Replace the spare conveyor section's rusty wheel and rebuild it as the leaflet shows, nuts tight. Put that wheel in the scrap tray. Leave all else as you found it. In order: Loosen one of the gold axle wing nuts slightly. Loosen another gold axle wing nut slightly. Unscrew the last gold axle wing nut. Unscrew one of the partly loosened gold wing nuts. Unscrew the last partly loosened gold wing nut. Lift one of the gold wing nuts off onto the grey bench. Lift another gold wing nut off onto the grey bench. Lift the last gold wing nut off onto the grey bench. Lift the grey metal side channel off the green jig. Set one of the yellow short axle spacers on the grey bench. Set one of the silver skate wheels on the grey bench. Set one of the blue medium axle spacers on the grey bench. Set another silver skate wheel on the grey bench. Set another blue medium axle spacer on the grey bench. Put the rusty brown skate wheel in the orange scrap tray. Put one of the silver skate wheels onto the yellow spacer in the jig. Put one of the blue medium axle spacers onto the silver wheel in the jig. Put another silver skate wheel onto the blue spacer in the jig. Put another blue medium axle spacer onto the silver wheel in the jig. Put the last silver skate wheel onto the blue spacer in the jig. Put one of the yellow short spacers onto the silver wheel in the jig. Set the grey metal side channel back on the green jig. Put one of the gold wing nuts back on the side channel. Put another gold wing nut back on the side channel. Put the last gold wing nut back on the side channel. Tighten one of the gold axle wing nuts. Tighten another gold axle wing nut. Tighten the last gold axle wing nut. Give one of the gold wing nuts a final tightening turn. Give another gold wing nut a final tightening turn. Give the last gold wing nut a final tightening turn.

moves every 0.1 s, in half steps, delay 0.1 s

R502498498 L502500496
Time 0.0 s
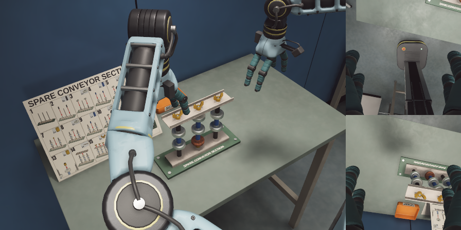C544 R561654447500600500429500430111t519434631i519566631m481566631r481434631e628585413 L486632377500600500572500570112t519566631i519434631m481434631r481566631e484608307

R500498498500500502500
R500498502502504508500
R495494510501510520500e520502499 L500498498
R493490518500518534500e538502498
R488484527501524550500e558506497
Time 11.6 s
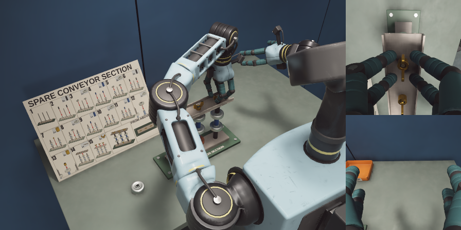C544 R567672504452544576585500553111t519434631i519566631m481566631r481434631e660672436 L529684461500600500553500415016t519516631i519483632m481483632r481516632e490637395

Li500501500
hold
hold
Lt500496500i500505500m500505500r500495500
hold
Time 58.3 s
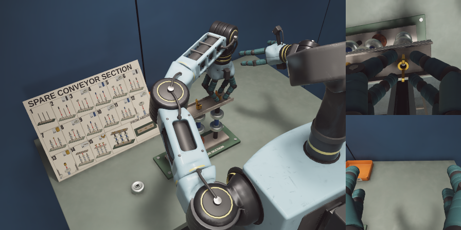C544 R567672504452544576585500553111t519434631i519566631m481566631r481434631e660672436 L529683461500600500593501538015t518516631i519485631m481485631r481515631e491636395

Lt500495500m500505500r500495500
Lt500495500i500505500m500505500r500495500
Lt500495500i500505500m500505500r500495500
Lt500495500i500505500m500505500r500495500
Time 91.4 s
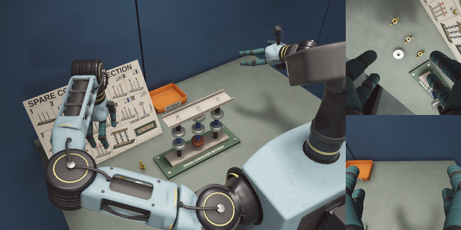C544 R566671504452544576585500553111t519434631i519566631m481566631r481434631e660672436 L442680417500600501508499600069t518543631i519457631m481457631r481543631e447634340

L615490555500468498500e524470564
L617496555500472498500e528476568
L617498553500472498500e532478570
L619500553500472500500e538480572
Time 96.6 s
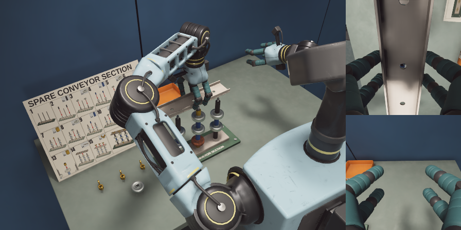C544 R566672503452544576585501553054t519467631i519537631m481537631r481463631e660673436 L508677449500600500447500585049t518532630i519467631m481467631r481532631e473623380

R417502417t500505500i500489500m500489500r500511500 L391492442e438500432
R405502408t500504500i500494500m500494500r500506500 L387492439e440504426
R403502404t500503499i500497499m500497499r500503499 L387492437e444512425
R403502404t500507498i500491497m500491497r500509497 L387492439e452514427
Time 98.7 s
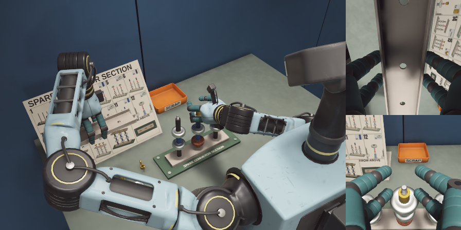C544 R511688451452544576585500553029t519477631i519523631m481523631r481477631e601700432 L435674412500600500447500585049t518532630i519467631m481467631r481532631e447631337

R504498498500500500500
L506494500
L508494500
hold
L508496500
hold
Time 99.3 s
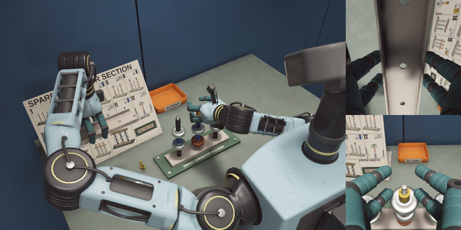C544 R511688451452544576585500553029t519477631i519523631m481523631r481477631e601700432 L435674412500600500446500584049t518532630i519467631m481467631r481532631e447631337

hold
hold
R504496498
R504496496
hold
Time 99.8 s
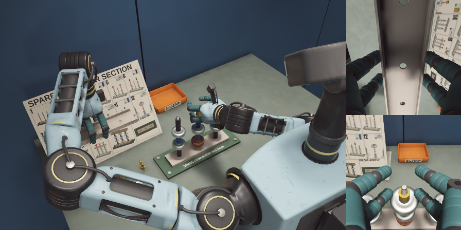C544 R511688451452544576585500553029t519477631i519523631m481523631r481477631e600700432 L436674412500600500447500585049t518532630i519467631m481467631r481532631e447631337

hold
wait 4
R506498500
hold
hold
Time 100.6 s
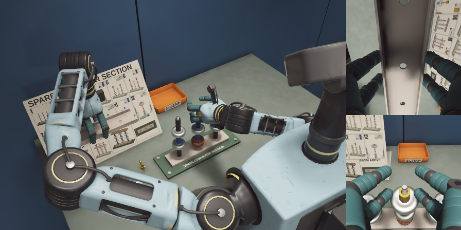C544 R511688451452544576585500553029t519477631i519523631m481523631r481477631e600700432 L436674412500600500447500585049t518532630i519467631m481467631r481532631e447631337

hold
R504500498t500505500i500495500m500495500r500506500
hold
Rt500505500i500495500m500495500
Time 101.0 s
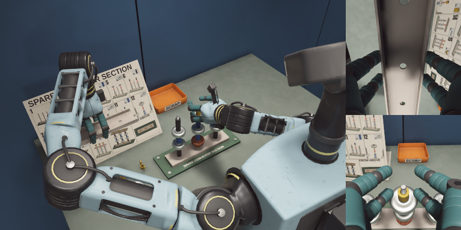C544 R511688451452544576585500553028t519478631i519522631m481522631r481477631e601700432 L436674412500600500447500585049t518532630i519467631m481467631r481532631e447631337

Rt500505500i500495500m500495500r500506500
Rt500505500i500495500m500495500r500506500
Rt500505500i500495500m500495500r500506500
Rt500505500i500495500m500498500r500503500
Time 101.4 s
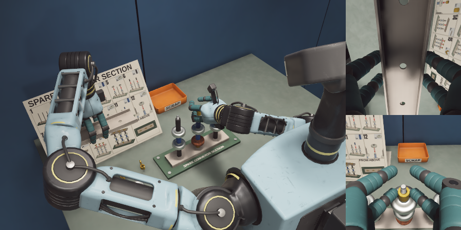C544 R511688451452544576585500553015t519485631i519516631m481516631r481485631e601700432 L436674412500600500447500585049t518532630i519467631m481467631r481532631e447631337

Rt500505500i500495500m500500499r500500499
Rt500505500i500495500m500500499
Rt500505500i500495500
Rt500505500i500495500
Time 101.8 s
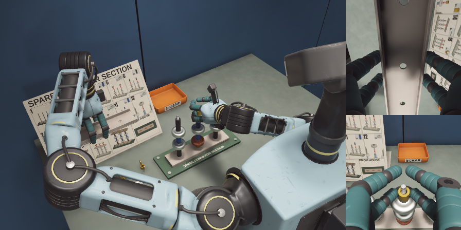C544 R511688451452544576585500553002t519491631i519510631m481517631r481485631e601700432 L436674412500600500447500585049t518532630i519467631m481467631r481532631e447631337

Ri500495500
Rt500502498i500495497m500495498r500506498
Ri500496497
hold
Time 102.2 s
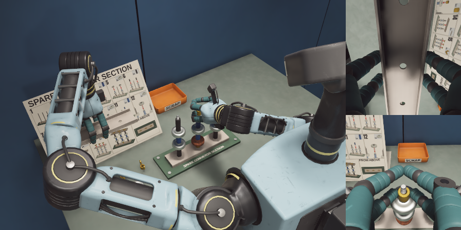C544 R511688451452544576585500553000t519494631i519507631m481516631r481485631e601700432 L436674412500600500447500585049t518532630i519467631m481467631r481532631e447631337

Rt500502499m500496499
Ri500497499
hold
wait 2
R504476498
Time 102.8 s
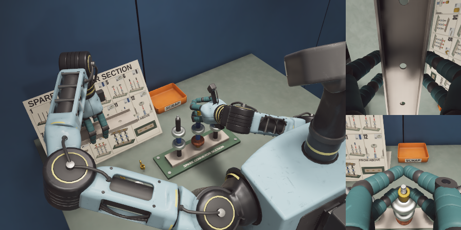C544 R511688451452544576585500553000t519494630i519507630m481516631r481486631e601700432 L435674412500600500447500585049t518532630i519467631m481467631r481532631e447631337

R504454498
R504432500
R508426504e469470514
R517436515e485472519
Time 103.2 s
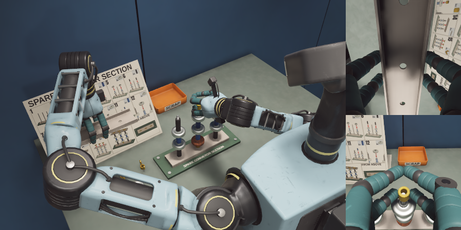C544 R511680451452544576585500553000t519494630i519507630m481516631r481486631e598698433 L435674412500600500447500585049t518532630i519467631m481467631r481532631e447631337

R530452532
R549474557 L504494498
R566488576
R577496591e589502521
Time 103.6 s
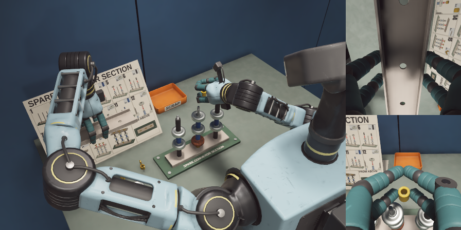C544 R516673458452544576585500553000t519494630i519507630m481516631r481486631e598695436 L435674412500600500447500585049t518532630i519467631m481467631r481532631e447631337

R581500595e595500517
R575514590e594502507
R563532582r500504499e588508497
R548558571e581514485
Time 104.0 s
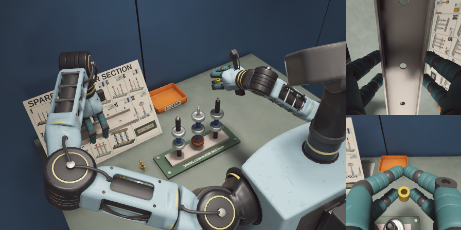C544 R529674474452544576585500553000t519494630i519507630m481516631r481486631e614695439 L436673412500600500447500585049t518532630i519467631m481467631r481532631e447631337

R535582560e571518476
R525602554e562522470
R521610549e554520469
R519616547e544518468
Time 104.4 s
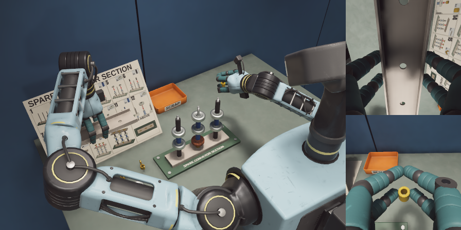C544 R535688486452544576585500553000t519494630i519507630m481516631r481486631e628698436 L435674412500600500447500585049t518532630i519467631m481467631r481532631e447631337

R519618547e536518470
R517618547e526516473
R517618547e515516477
R517616545e507516480
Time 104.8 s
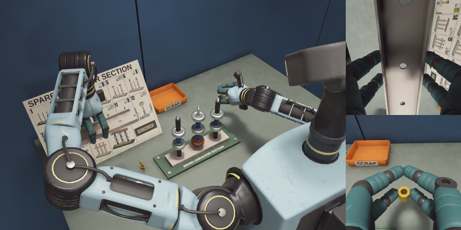C544 R537709495452544576585500553000t519494630i519507630m481516631r481486631e635701431 L436674412500600500447500585049t518532630i519467631m481467631r481532631e447631337

R516612539e499518482
R511598525e493518482
R505580510e489516481
R504556500e489514485
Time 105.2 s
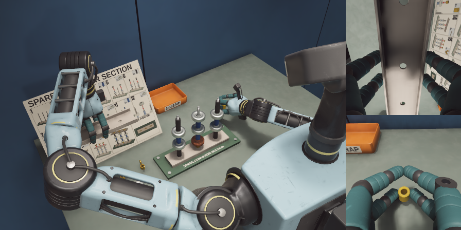C544 R539728501452544576585500553000t519494630i519507630m481516631r481486631e636704427 L436673412500600500447500585049t518532630i519467631m481467631r481532631e447631337

R502534498e490510491
R502516498e494504496
R502506498e496502500
Re496500502
